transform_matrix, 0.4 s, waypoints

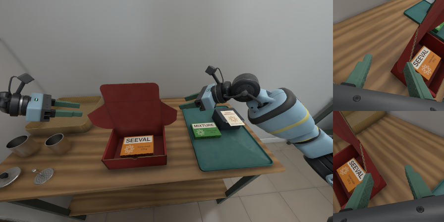R 578 -118 225, 45 71 -54, 84 -54 -1, 56. L 574 315 220, 46 -70 -55, -83 -55 1, 56. Base. Camera 206 -7 498, 76 -7 -65, -9 -100 0
right matrix: 0.297 0.843 0.448 0.578 0.454 -0.538 0.710 -0.118 0.840 -0.007 -0.543 0.225; gripper: 0.056
left matrix: 0.311 -0.834 0.455 0.574 -0.452 -0.551 -0.701 0.315 0.836 0.012 -0.549 0.220; gripper: 0.056
base: 0.000 0.000 0.000

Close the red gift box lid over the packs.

right matrix: 0.184 0.908 0.377 0.612 0.400 -0.420 0.815 -0.103 0.898 0.001 -0.440 0.207
left matrix: 0.197 -0.904 0.379 0.608 -0.407 -0.427 -0.807 0.301 0.892 0.005 -0.452 0.203
